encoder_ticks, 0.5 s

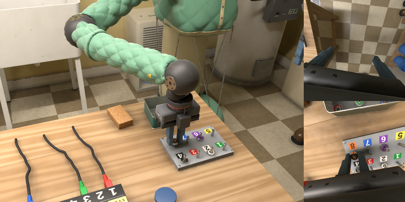R joints 73 50 -67 82 78 -98 22, 895 -423 41, 0 0 -100, -14 99 0, 21. L joints 99 27 -87 90 98 -97 64, 827 31 220, 0 0 -100, 0 100 0, 110. Torso joints 541. Camera 1511 -681 655, -77 23 -59, 26 97 4
2883,2614,1283,2982,2933,936,2293,21,3174,2361,1060,3076,3158,945,2771,110,541

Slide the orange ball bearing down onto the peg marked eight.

2874,2613,1282,2981,2929,944,2292,10,3174,2361,1060,3076,3158,945,2771,110,541
